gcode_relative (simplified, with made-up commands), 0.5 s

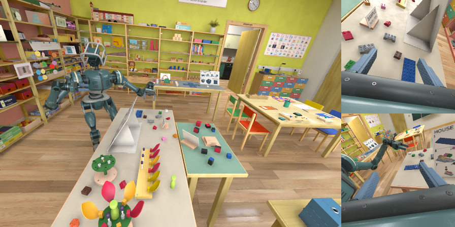R 392 -190 299, 21 97 -10, 97 -23 -13, 90. L 562 335 164, 70 -53 -49, -53 -83 14, 90. Base. Camera 1756 -439 695, -66 61 -44, 64 76 9

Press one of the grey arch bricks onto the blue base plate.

M100 (base) 18.6 45.7 -10.7
